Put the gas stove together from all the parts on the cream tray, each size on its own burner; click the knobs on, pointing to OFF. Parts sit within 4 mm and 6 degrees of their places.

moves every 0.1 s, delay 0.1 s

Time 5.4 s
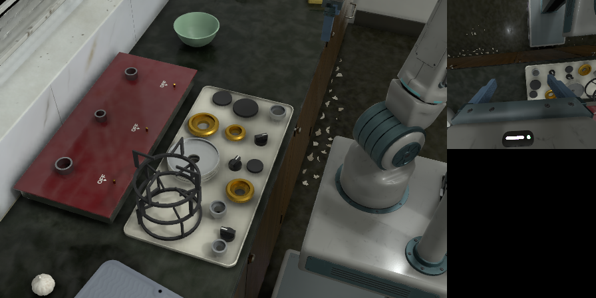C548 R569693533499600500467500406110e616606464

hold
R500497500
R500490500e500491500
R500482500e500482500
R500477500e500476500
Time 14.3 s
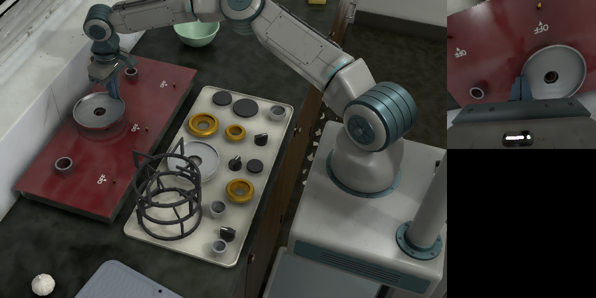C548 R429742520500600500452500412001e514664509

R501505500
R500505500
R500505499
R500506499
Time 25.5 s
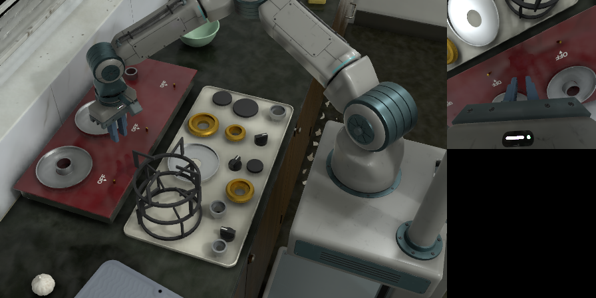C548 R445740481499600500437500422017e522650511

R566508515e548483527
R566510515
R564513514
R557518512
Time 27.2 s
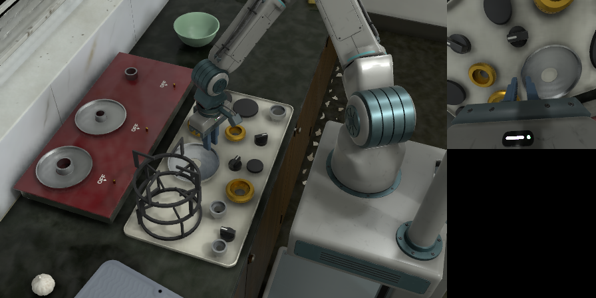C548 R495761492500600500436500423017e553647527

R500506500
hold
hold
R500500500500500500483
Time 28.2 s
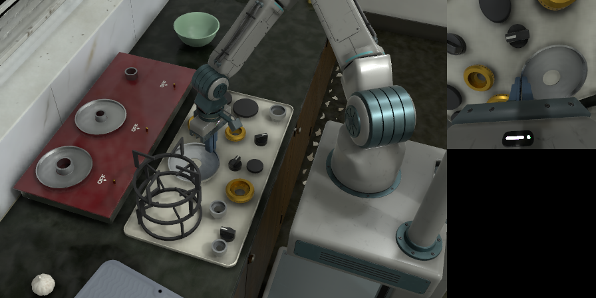C548 R495763492500600500436500423003e553648527

R500476500
R500463500
R499458501
R496462506
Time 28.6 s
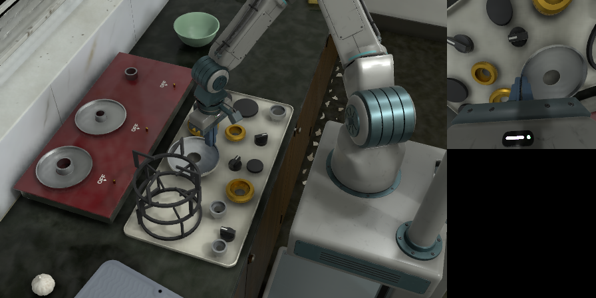C548 R494752492500600500436500423003e558639525

R492471512
R483480526500502500500
R474485539500504500500
R467489550500507500500
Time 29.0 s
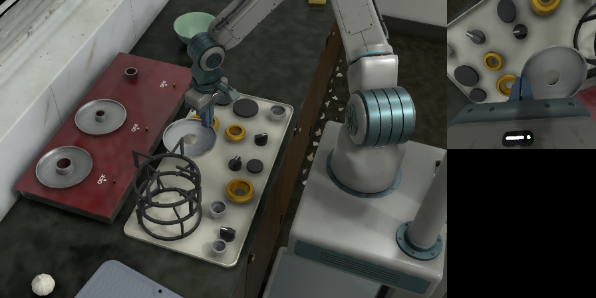C548 R490741499500600500435500424003e561637524

R464491554500509500500
R463492555501510500500
R463492555501510500500
R463492556501511500500
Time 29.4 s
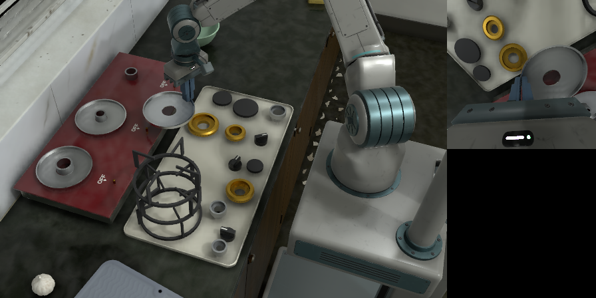C548 R475738520500600500426500432003e555644526

R463492556501511500500
R463495556501510500500
R463499554501509501500
R467505549501506501500
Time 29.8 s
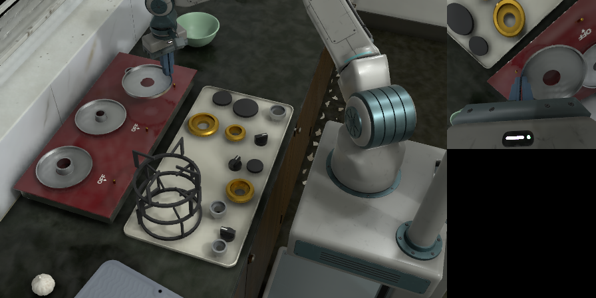C548 R460735543501600499417500444003e542655526

R472510541501504500500
R481514528
R489514515
R496509506
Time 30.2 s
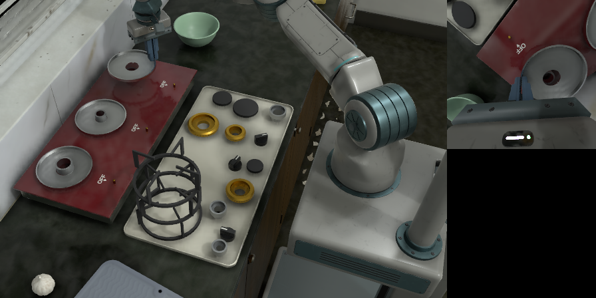C548 R450739557501600499415500448003e529667522

R499503502
hold
hold
hold
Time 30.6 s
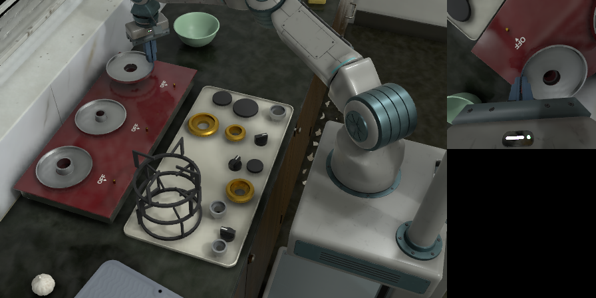C548 R450741558500600500415501448003e529668522

R500501500
R499503500
R499505500
R500505500
R500505500
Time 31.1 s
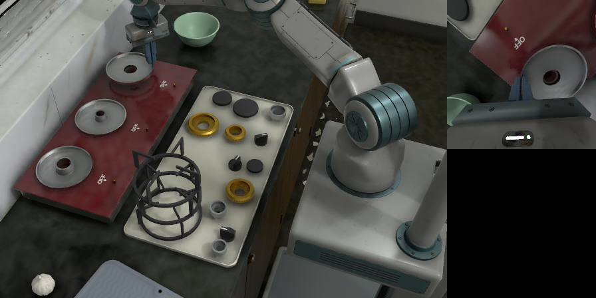C548 R449742558500600500415500448003e528669522

R501505500
R500505499
R500505500
R500505500
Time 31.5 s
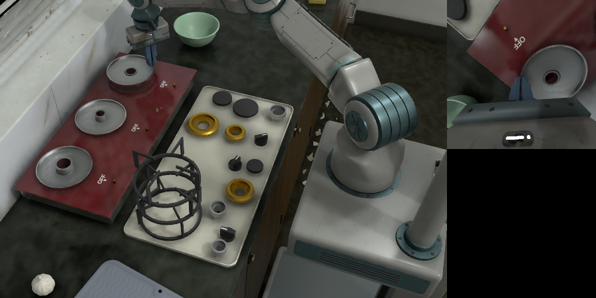C548 R450744558500600500415500448003e528670522

R500506500
R500506499
R500505500
R500505500
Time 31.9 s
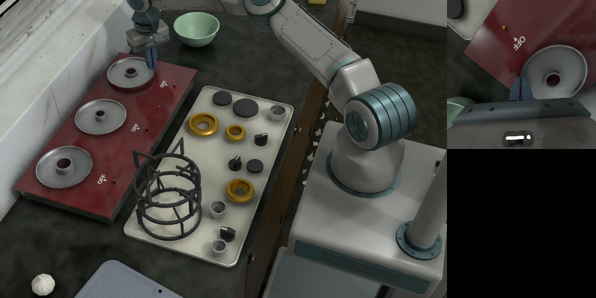C548 R450747558501600500415501448003e528671522

R500505500
R500504500
hold
hold
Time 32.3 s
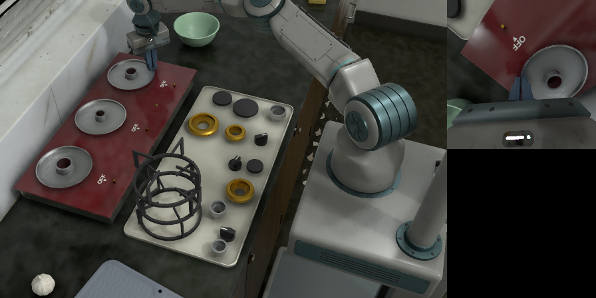C548 R450748558500600500415500448003e528672522

hold
R500500500500500500511
hold
hold
hold
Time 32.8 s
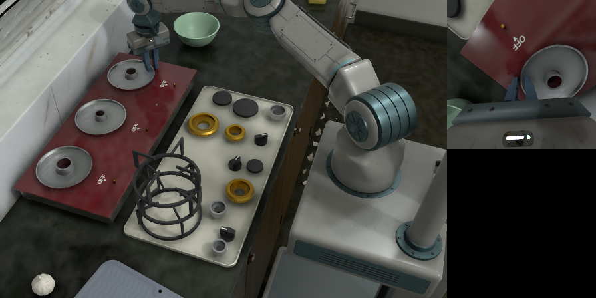C548 R450748558500600500415500448014e528672522

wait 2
R501489499
R504479498
R515472494
R530475489500498500511
R547476483500495500500
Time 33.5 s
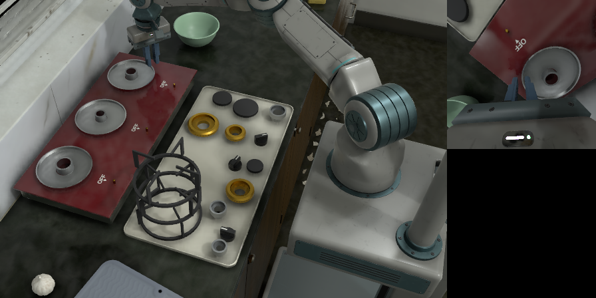C548 R453741557500600500415500448014e536663525

R559478478499491500518
R565478475499488500500
R567479474499487500515
R566479474499486500500
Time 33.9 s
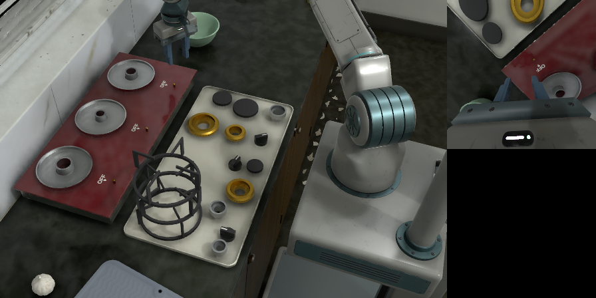C548 R476732548500600501422500437056e563646529

R566479474499485500504
R566479474499485499500
R567479474500485499500e564473482
R567479474500486499500
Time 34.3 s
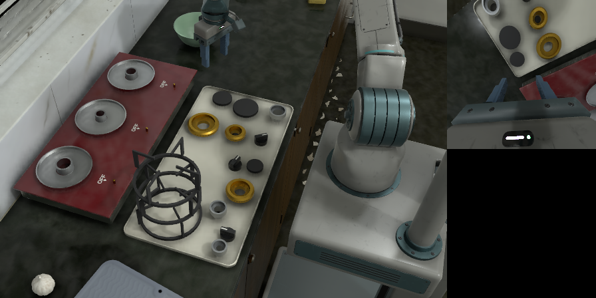C548 R503723538500600500436500423061e588632524

R566479475499488500500
R560481476499491500500
R552483479499493499500e550486470
R539488484
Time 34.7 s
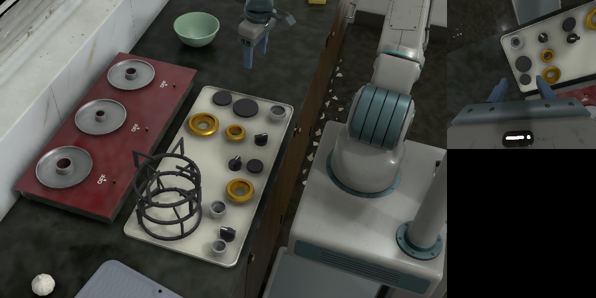C548 R528716528499600501449500414061e612624511

R526492490
R513496495
hold
hold
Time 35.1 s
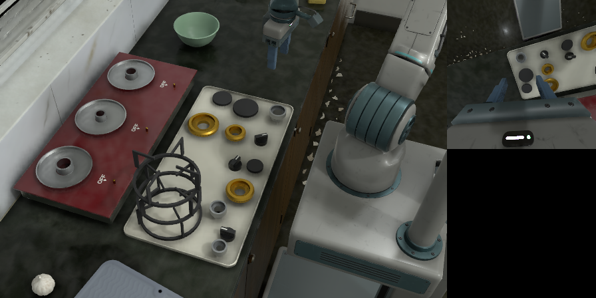C548 R538713524500600500451500413061e618622506

hold
R500499500
R500497500500500501500
R501493500e504495493
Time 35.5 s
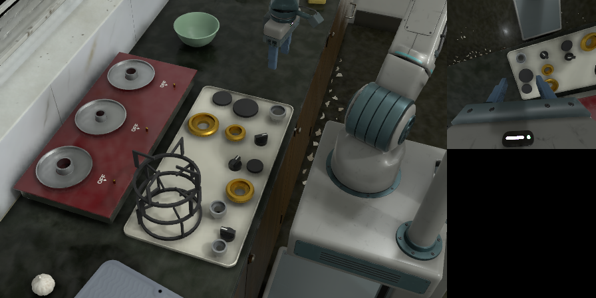C548 R538712524500600500451500413061e618622506

R502489499501500502500e504490488
R503485499501499502500e505485482
R504481498501499503500e505482476
R504478497502499504500e504478470
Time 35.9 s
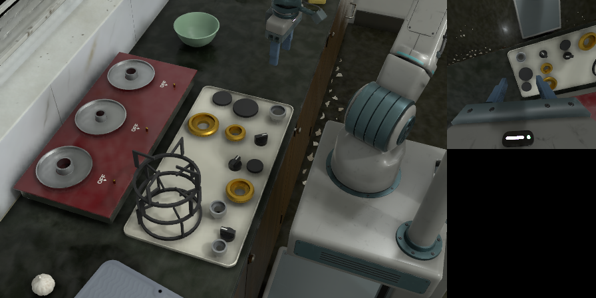C548 R538708524497600501451500413061e620617499

R504475495502499504500e503475465
R503474493502498504500e499473462
R501474493503498504500e495472458
R499475492503498503500e489472455
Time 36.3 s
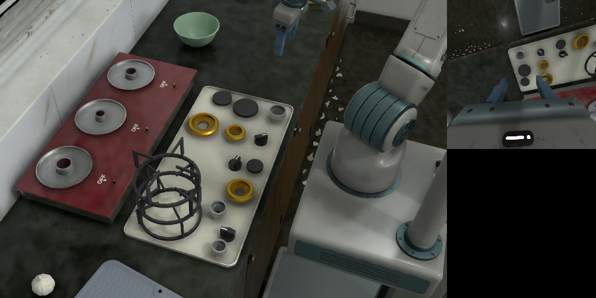C548 R540698522492600504453499412061e620606484

R497477490503497503500e483472453
R494481490504497502500e476473453
R491486491504497502500e469474454
R489493492503497501500e461478458
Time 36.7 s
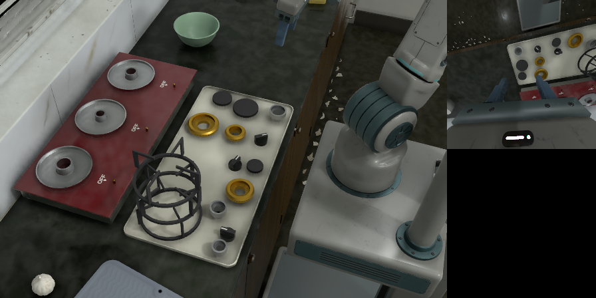C548 R538689518488599509456503410061e611595465

R488499494503497500500e455481463
R487506497502498499500e450485470
R487513500501498498500e445489477
R488521503e442493485
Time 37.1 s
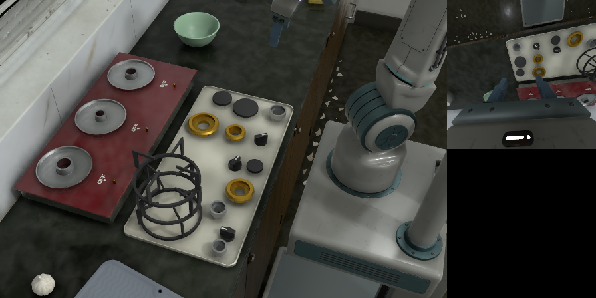C548 R533690516488599512459506409061e591589452

R490527505500499498500
R494533507499500497500e444501503
R497537508499501497500
R501542510498502497500
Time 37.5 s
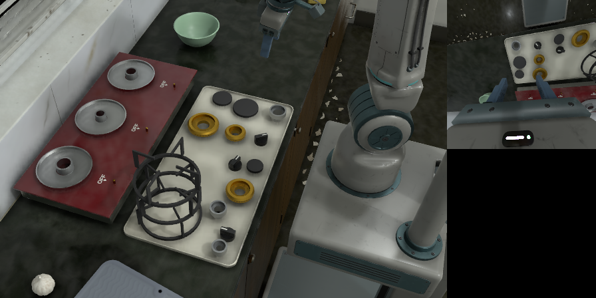C548 R530701518491599511460507408061e568589453

R504543509497502497500
R508543509497502498500e461514528
R511542507497503498500
R513540506497504498500
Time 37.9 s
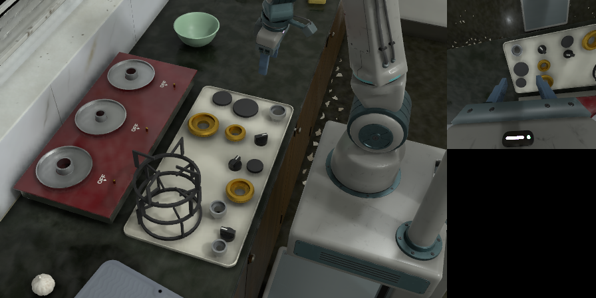C548 R532719522495600508458505409061e551595464

R513538503496503498500
R513534501496503498500
R513530501497503499500
R512525500498503499500
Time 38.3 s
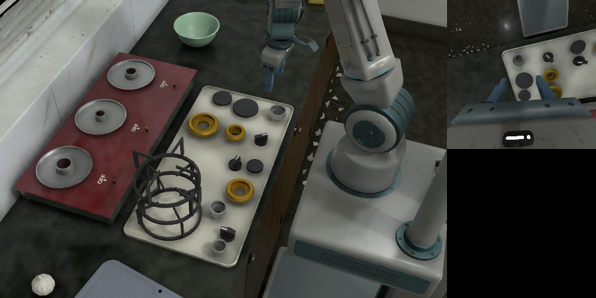C548 R537733523499600503454502411061e543602476

R510520499498502499500
R507514499498502499500e493508511
R504508499e495506506
hold
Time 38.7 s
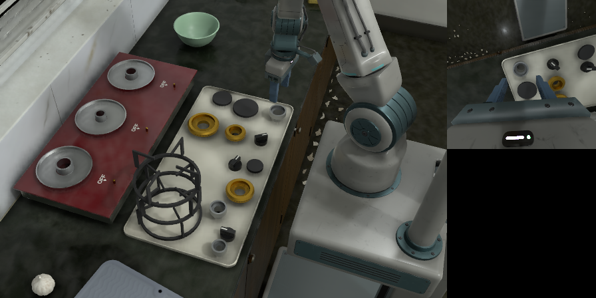C548 R541741523500600500451500413061e541605481

hold
R500500500
hold
hold
R500512500
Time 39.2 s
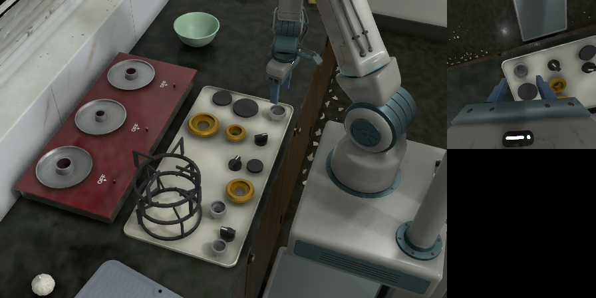C548 R541741523500600500451500413061e541605481

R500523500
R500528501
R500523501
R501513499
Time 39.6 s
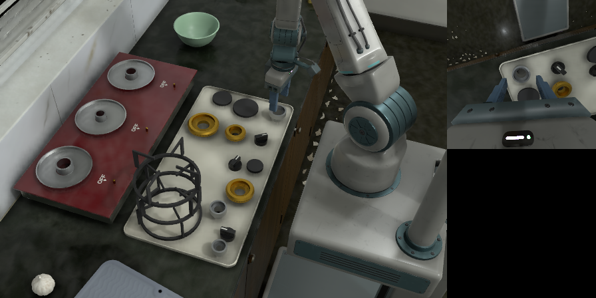C548 R541751523500600500451500413061e540611490

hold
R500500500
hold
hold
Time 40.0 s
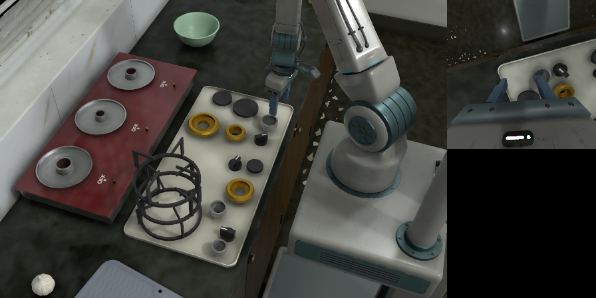C548 R541752523500600500451500413061e540611491

hold
R497500496500507500500
R494500491500516500500
R490501485500526500500
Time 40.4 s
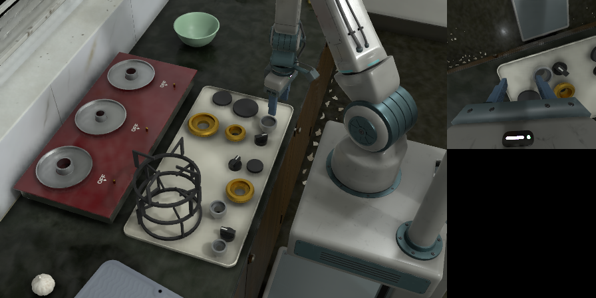C548 R540752522500600500442500418061e539611490

R488501482500533500500
R487501481500534500500
R489501483500531500500e484501483
R492500487500524500500e488501487
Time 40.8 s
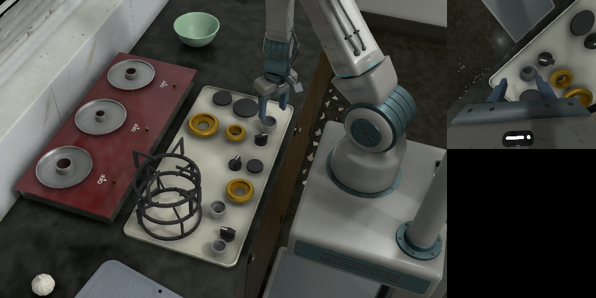C548 R535753514500600500413500451061e532611483

R494500492500516500500e492500491
R497500495500508501500e496500496
Re499500499
hold
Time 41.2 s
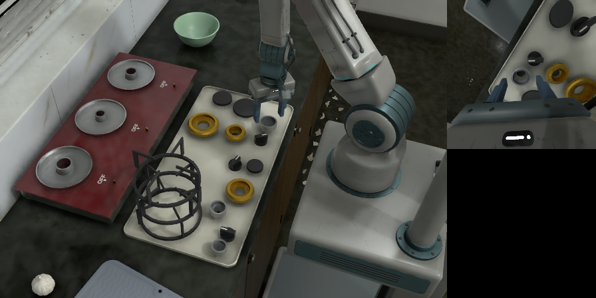C548 R534753512500600500406500465061e530612481

hold
R500508500
R500515499
R501519500
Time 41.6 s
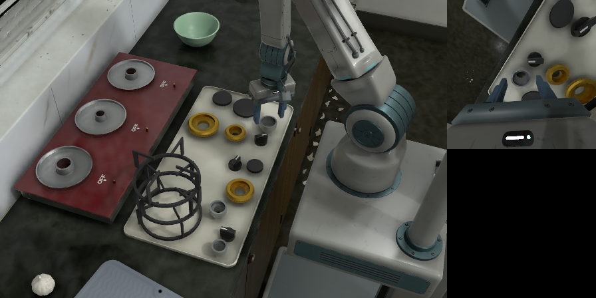C548 R534755512500600500406500465061e531613484

R500516500
R500511500
R500507500
hold
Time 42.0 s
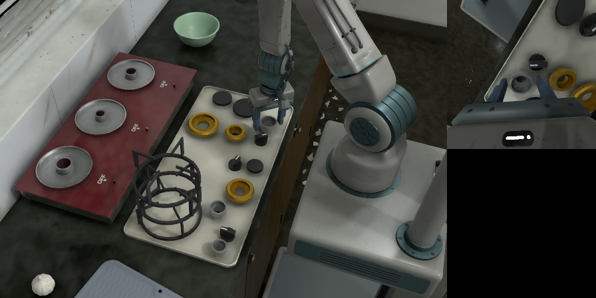C548 R534761512500600500406500465061e532616491

hold
hold
R500500500500500500460
R500500500500500499460
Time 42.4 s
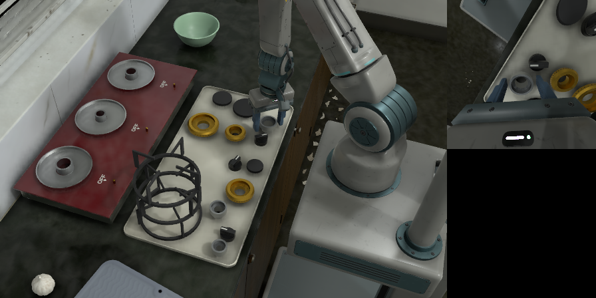C548 R534761512500600500406500465047e532616491

R500500500500500499460
R500500499500500500490
R501500500500500500490
R501500500500500500490
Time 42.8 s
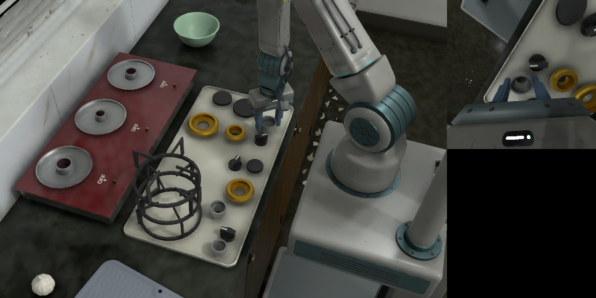C548 R534761512500600500406500465046e531617491

hold
hold
hold
hold
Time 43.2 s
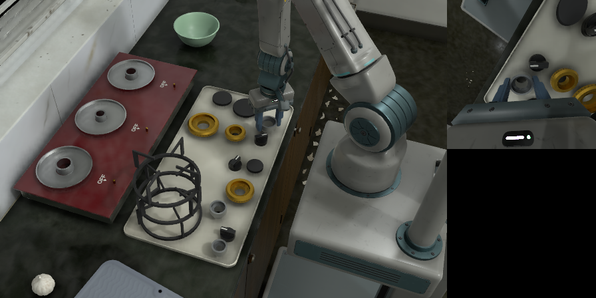C548 R534761512500600500406500465046e531617490

hold
R500489500
R499478500
R493473497
R485477493
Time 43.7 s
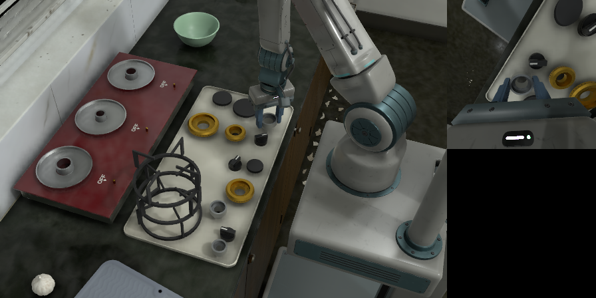C548 R534755512500600500406500465046e530612482

R469482488500499500500
R454485482500497500500
R443488477500495500500
R438489476500493500500
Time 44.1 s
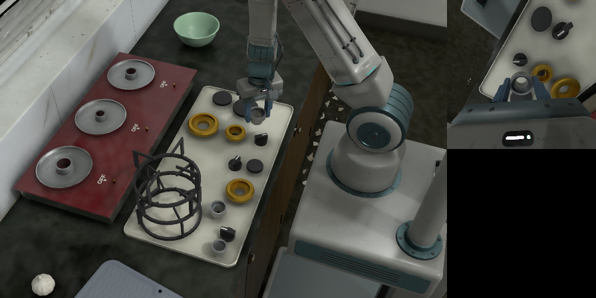C548 R520748506500600500407500462046e523611465

R436490476500492500500
R436489475500491500500
R437490475500491500500
R437489475500490500500e485512468
